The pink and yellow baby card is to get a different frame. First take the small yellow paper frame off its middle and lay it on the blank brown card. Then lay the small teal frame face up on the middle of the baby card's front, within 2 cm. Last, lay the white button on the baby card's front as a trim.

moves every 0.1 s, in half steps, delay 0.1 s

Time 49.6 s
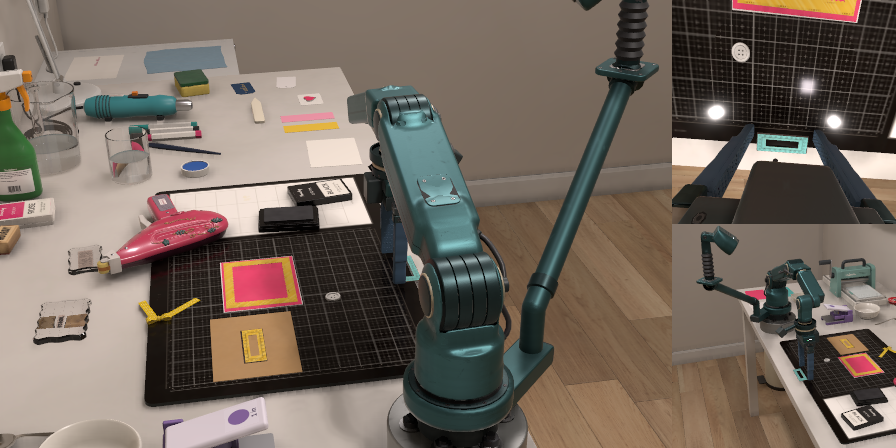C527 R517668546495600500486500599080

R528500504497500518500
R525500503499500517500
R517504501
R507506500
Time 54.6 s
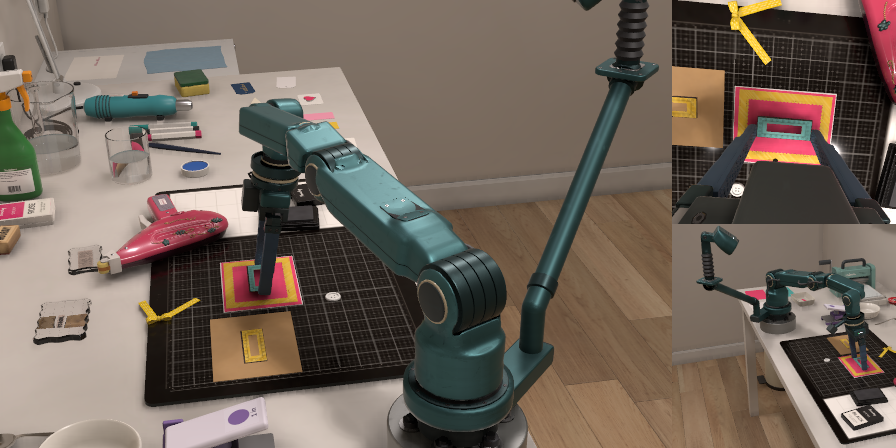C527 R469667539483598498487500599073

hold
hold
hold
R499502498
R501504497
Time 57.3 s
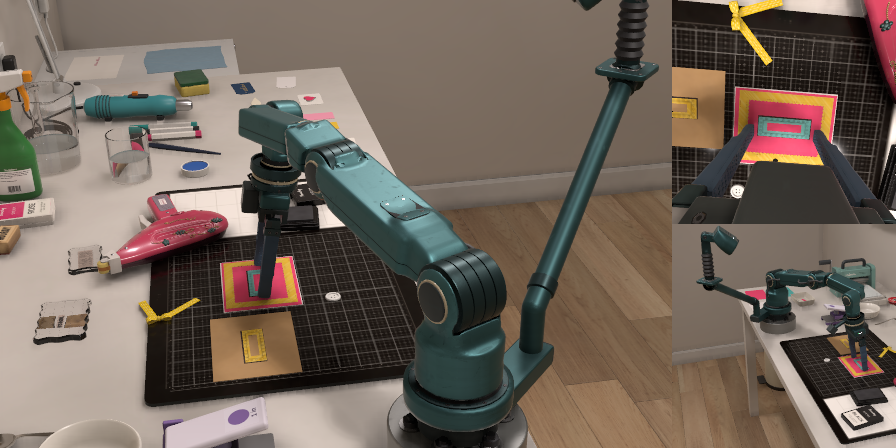C527 R469668539483598498487500599080

hold
R502498499500500500490
R510490496
R521482489500500500460
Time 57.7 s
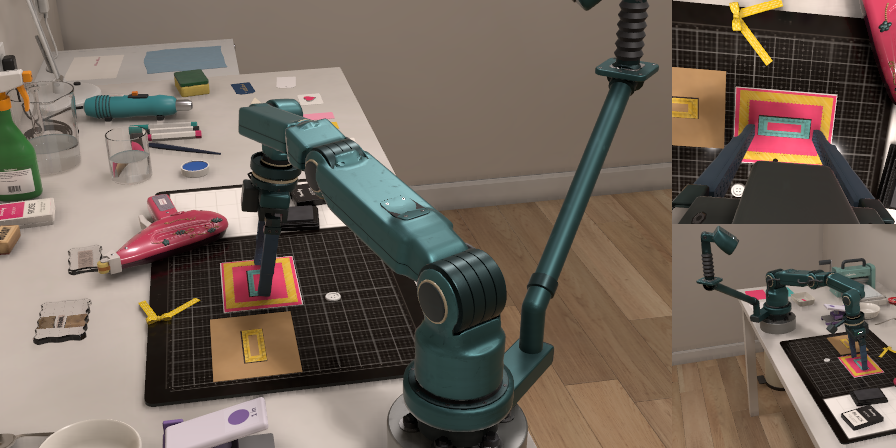C527 R469667539483598498487500599070

R536482482500500500466
R550490474
R559496471
R568498465
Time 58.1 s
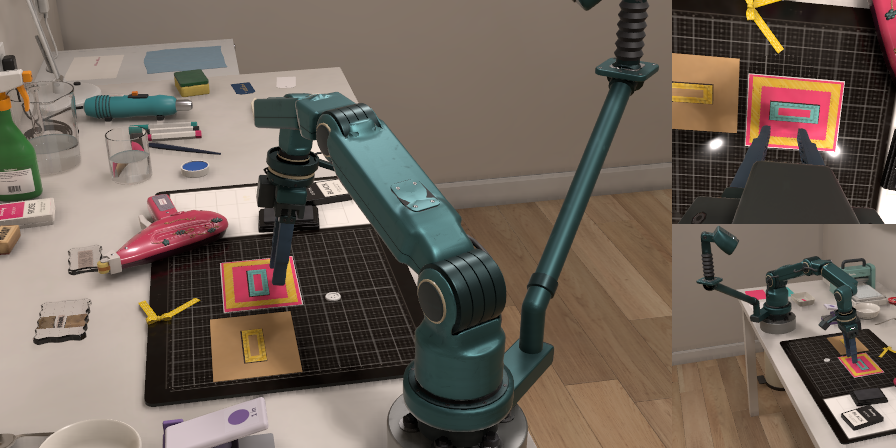C527 R477665535482598498487500599036

R573498462499498498500
R576498460
R563498466
R539500479
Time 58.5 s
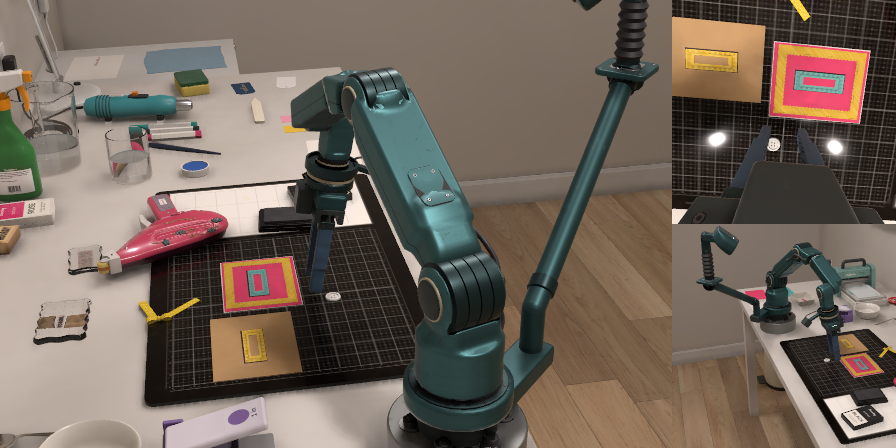C527 R489664529482598498486500599036

hold
hold
hold
R500514500500498500500
R500528500
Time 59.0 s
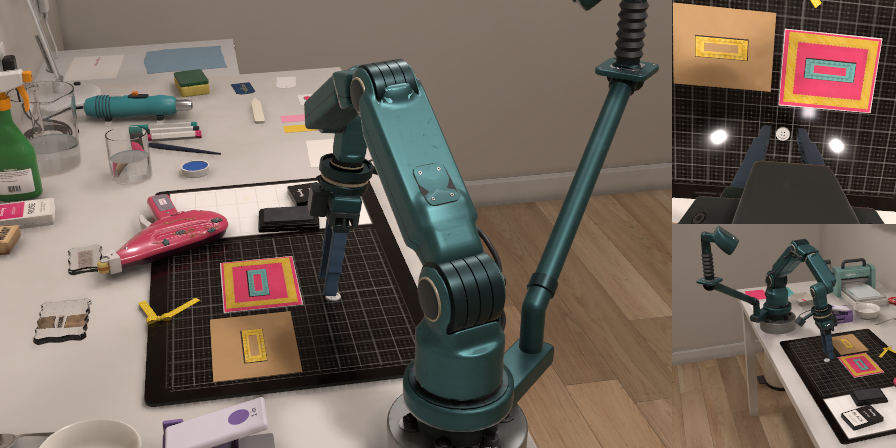C527 R492664527483598498486500599036

R502526499
hold
hold
R499500498
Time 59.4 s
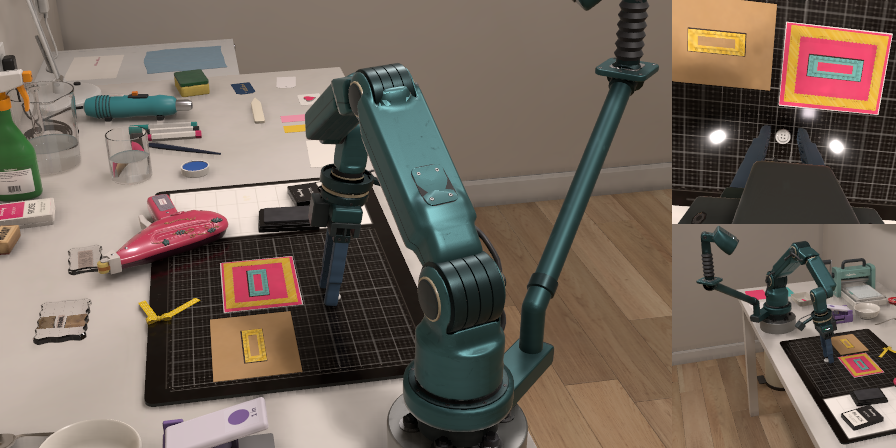C527 R492668527483598497485500599036

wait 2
R500502500
R500504500
R500506500
R500506500
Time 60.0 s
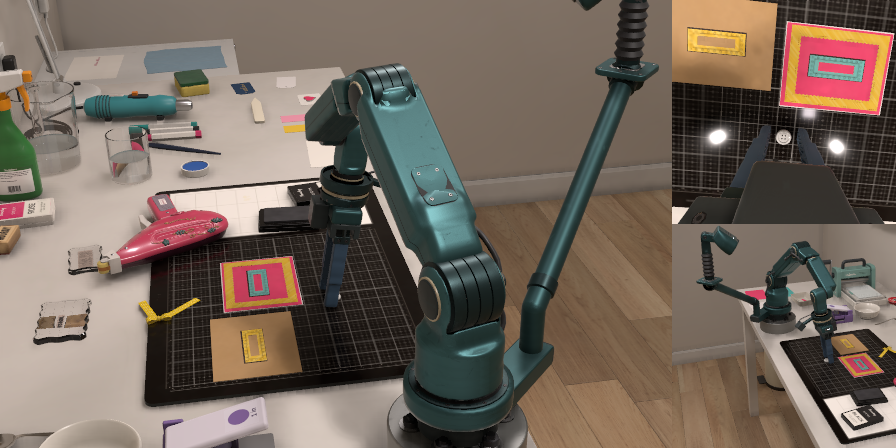C527 R492668527483598497485500599036

R500506500
R500500500
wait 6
R500498500500500500484
hold
hold
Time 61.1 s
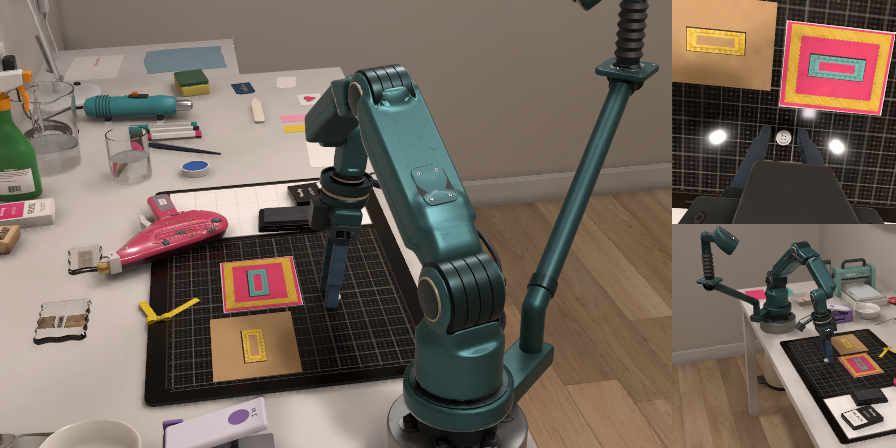C527 R492669527483598497485500599034

hold
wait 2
R497490502
R490480504
R464482515
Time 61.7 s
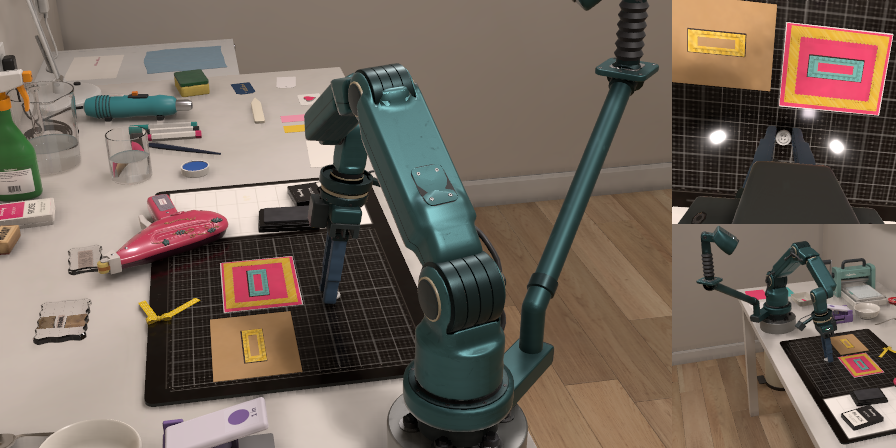C527 R492668527483598497485500599021

R437490524
R418496531
R417500532
R433506525
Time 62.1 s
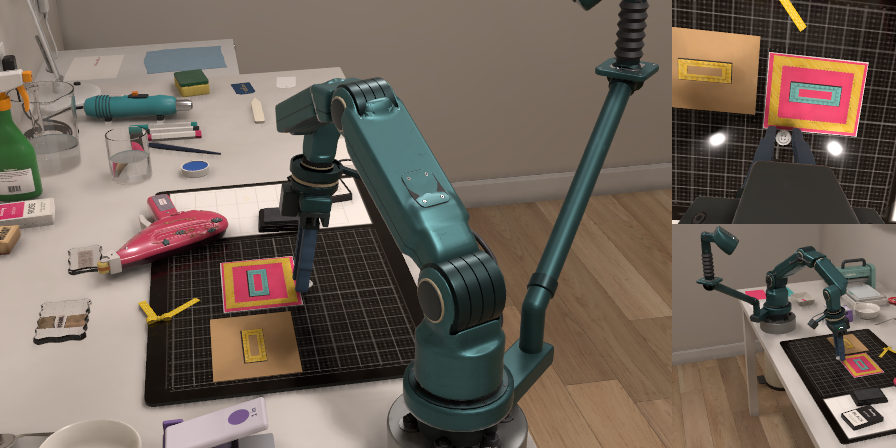C527 R481666532483599497485500599021

R454512517
R477510509
R490506504
hold
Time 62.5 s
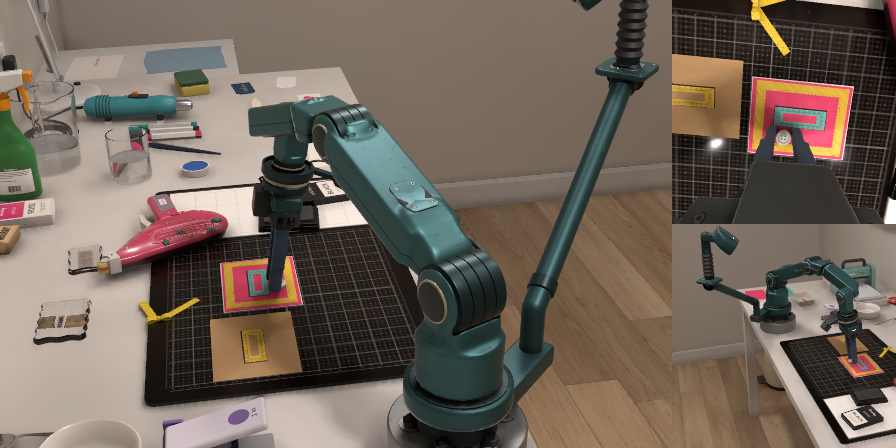C527 R473667534483599497485500599021

hold
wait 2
R500502500
R500504500
R500506500
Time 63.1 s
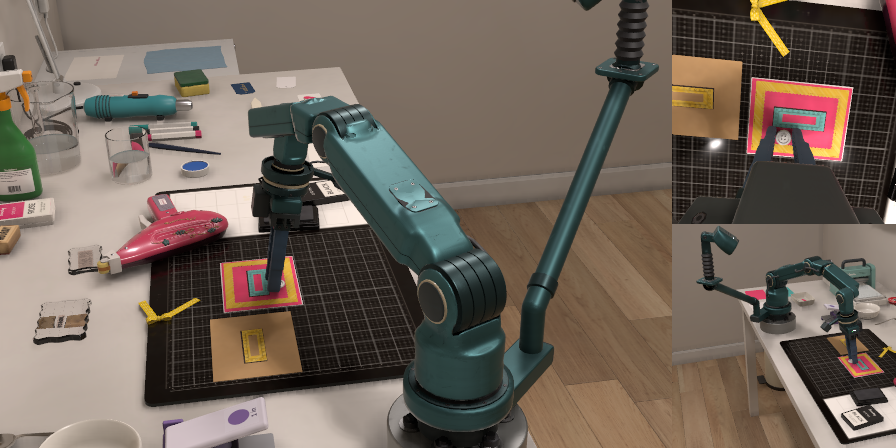C527 R473668535483598497485500599021

hold
R500504500
R500506500
R500506500
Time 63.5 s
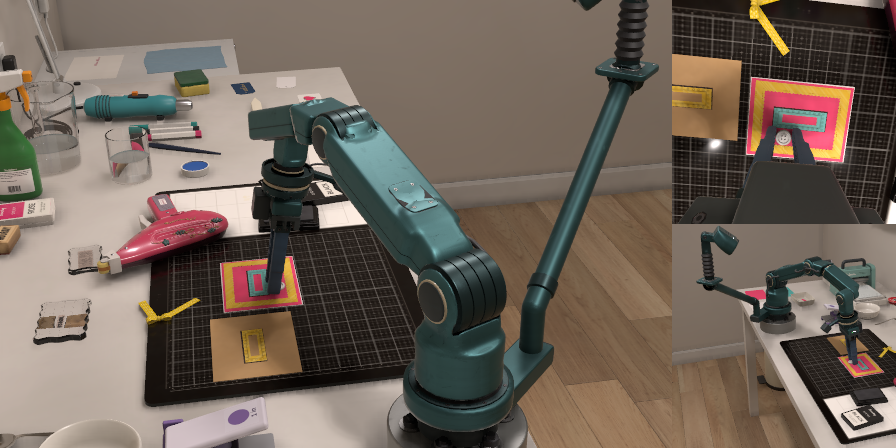C527 R473668535483598497485500599021

R500500500
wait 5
R500500500500500500509
hold
hold
hold
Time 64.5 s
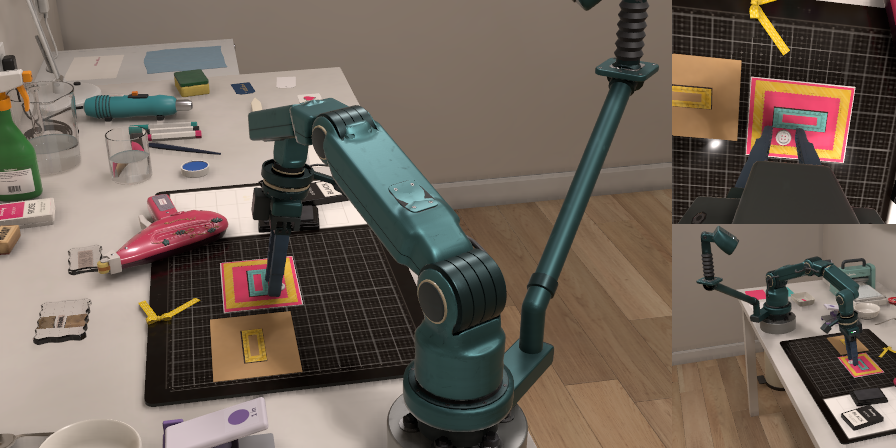C527 R473669535483598497485500599030

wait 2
R500488500
R500474500500500500520
R508454498
R517436494500500500540
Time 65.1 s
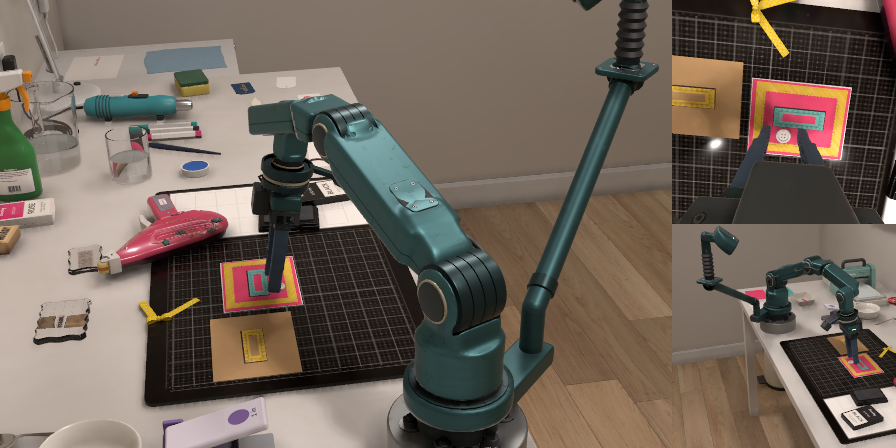C527 R473664534483598497485500599050

R535414488500500500530
R548398482
R557390479
R557394479
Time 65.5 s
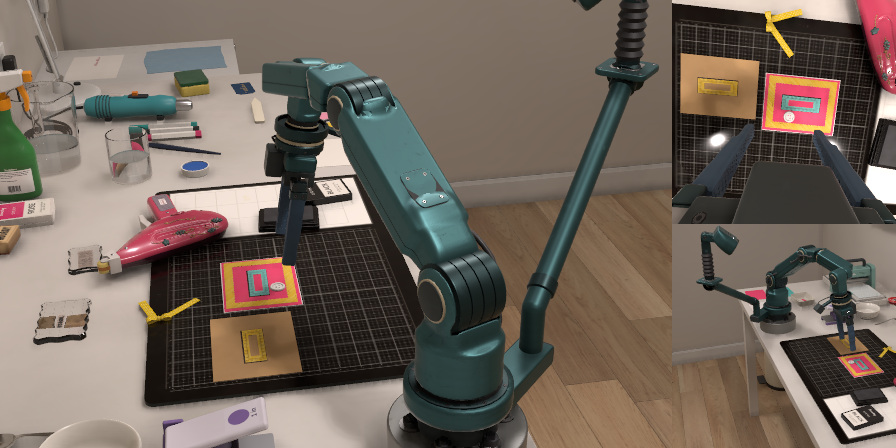C527 R479649532482598498485499599080

R541428487499500498500
R519466493
hold
hold
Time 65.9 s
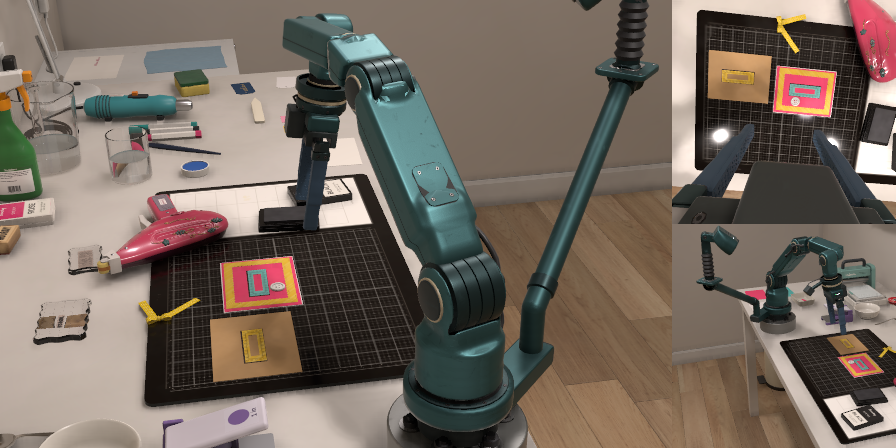C527 R486637530483599498485500599080

hold
hold
hold
hold
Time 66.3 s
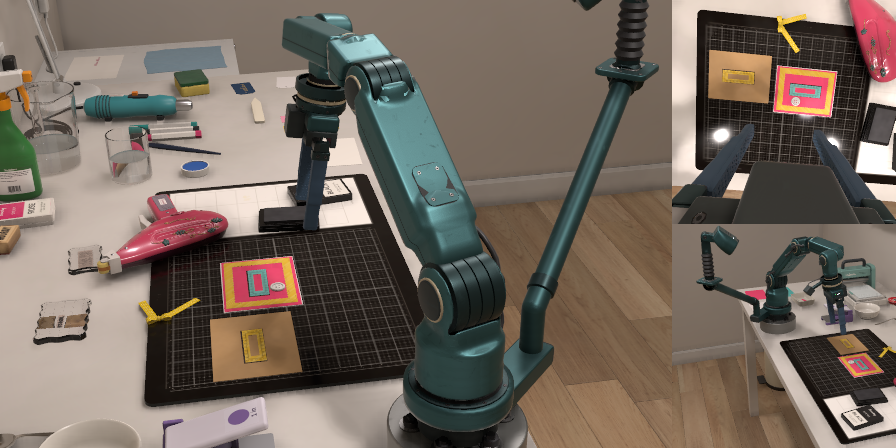C527 R486638530483599497485500599080

hold
hold
hold
hold
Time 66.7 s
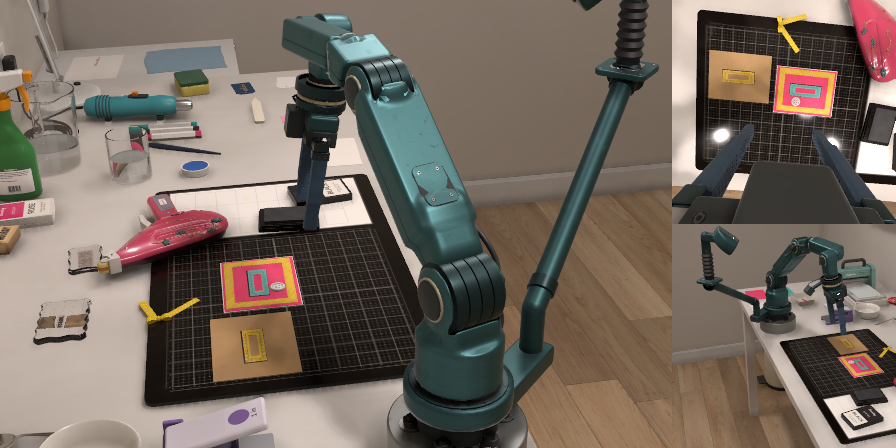C527 R486638530483599497485500599080

done
